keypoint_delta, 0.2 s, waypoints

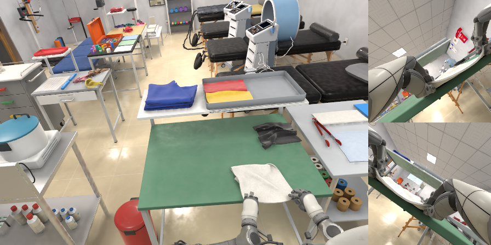R 430 1009 742, -22 57 79, -15 -82 55, 0, tips 17 41 135, 27 56 136, 10 56 136, -11 52 132. L 233 1008 738, 18 57 80, -13 82 -56, 0, tips 17 -40 135, 26 -55 136, 9 -58 137, -11 -52 132. Base. Camera 1028, -6 57 82, 99 10 0

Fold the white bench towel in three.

R496440517510527474509532479t505538481i492476488m496487493r500500500 L503439517493528474494532479t505461480i493523488m497514492r500500499 B499500500
